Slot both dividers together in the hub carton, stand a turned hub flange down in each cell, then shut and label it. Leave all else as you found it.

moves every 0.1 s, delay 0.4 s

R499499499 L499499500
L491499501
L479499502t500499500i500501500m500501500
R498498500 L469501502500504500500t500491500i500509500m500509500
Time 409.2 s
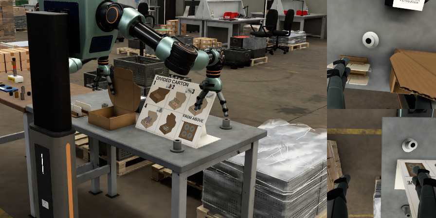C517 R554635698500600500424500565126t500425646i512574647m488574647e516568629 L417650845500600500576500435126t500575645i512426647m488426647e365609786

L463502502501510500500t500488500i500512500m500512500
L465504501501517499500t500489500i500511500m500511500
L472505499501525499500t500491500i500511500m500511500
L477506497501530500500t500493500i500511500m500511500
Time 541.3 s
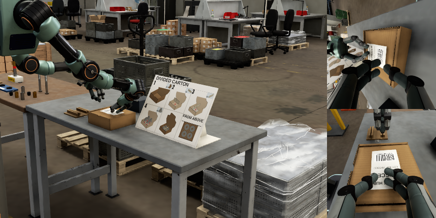C517 R438665798445564554569499572012t500485646i512514646m488512646e415597718 L413655825553567448452574547010t500515645i512488646m488488646e325606800

R484503510m500510503 L499498500
R482503511
R482503511m500509503
R481503512499501501500
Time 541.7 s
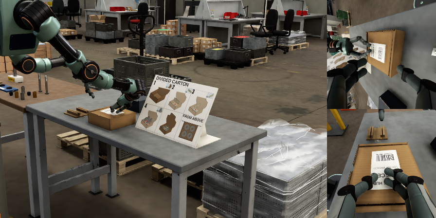C517 R437665798445564554569499572012t500485646i512514646m488512646e415597718 L407648830553567448452574547065t500542645i512460647m488460647e319606805

R481504512m500508503
R482503511499500501500m500507503
R483503510m500506503
R483503511
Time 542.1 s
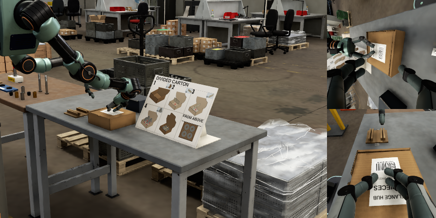C517 R432665803445565553569499572013t500485646i512514646m488515647e411598720 L407648830553567448452574547069t500544645i512457647m488458646e319606805

R482503511499500501500m500504502
R482503510
R484500509m500503502
R489494505
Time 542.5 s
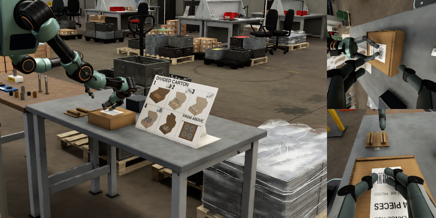C517 R426665808446565554570499571014t500485646i512514646m488517647e407599723 L407648830553567448452574547069t500544645i512457647m488458646e319606805

R496484500t500492499i500509500m500511501
R504473494t500484500i500517500m500515499
R515470483t500476500i500524500m500519498
R525470472t500478500i500523500m500518498
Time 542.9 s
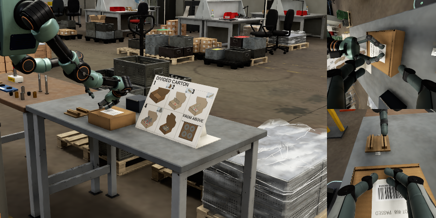C517 R420665813445565553570500571014t500485646i512514646m488517648e403599725 L407648830553567448452574547069t500544645i512457647m488458646e319606805

R532471467
R533473467
R530476470t500497500
R522482477
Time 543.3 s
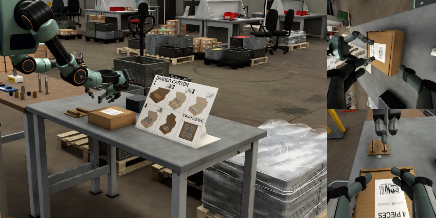C517 R424654809446565553570501571049t500467646i512531647m488534648e401602722 L407648830553567448452574547069t500544645i512457647m488458646e319606805

R513487486
R504494494
hold
hold
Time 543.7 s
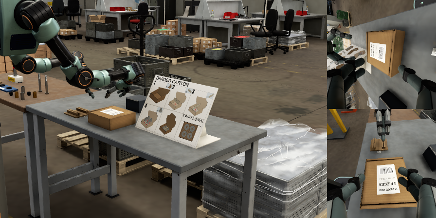C517 R438643796445565553570501571069t500457646i512542647m488543647e408603713 L407648830553567448452574547069t500544645i512457647m488458646e319606805

hold
hold
hold
hold
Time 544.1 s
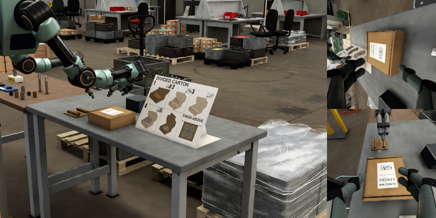C517 R440641793445565553570501571070t500456646i512543647m488543647e411602711 L407648830553567448452574547069t500544645i512457647m488458646e319606805

hold
hold
hold
hold
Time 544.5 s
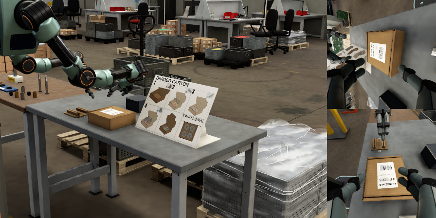C517 R440641793445565553570501571070t500456646i512543647m488543647e411602711 L407648830553567448452574547069t500544645i512457647m488458646e319606805

hold
hold
hold
hold
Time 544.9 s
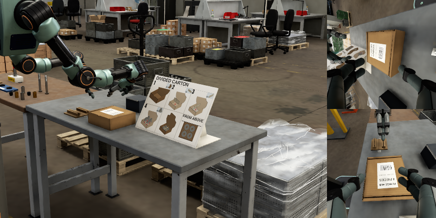C517 R440641793445565553570501571070t500456646i512543647m488543647e411602711 L407648830553567448452574547069t500544645i512457647m488458646e319606805

done
